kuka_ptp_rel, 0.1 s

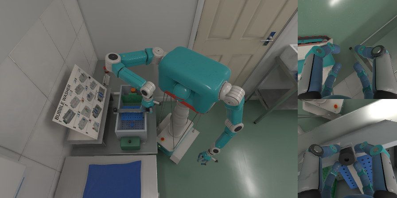R joints 94 48 -79 126 97 -82 121, 329 -115 985, 1 -1 -100, 90 -43 1, 39, tips 0 -26 122, 26 0 123, 0 26 123, -26 0 123. L joints -12 24 -32 46 -37 7 -53, 176 372 413, 45 -15 -88, 57 80 16, 40, tips 0 27 123, 26 0 123, 0 -26 123, -26 0 123. Torso joints 442. Base. Camera 754 269 1883, -44 -39 -81, -65 76 -1

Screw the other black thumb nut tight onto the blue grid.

R: PTP_REL {A1 -0.56, A2 -0.04, A3 0.39, A4 0.02, A5 -0.31, A6 -0.33, A7 -11.78}
R: GRIP(39.2)
L: PTP_REL {A1 0.03, A2 0.01, A3 -0.05, A4 -0.01, A5 0.01, A6 -0.03, A7 0.04}
L: GRIP(39.4)
